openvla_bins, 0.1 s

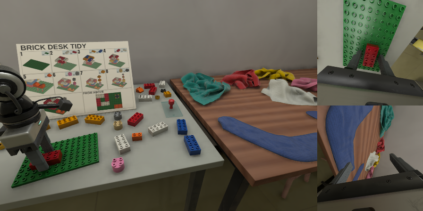R 441 33 348, 0 -9 100, -44 -89 -8, 110. L -300 137 382, 0 87 50, 38 46 -80, 50. Base. Head 0 30. Camera 336, 0 -87 -50

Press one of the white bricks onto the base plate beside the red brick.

128 128 128 128 128 128 255 129 125 127 128 128 128 116 128 128 128 128 128
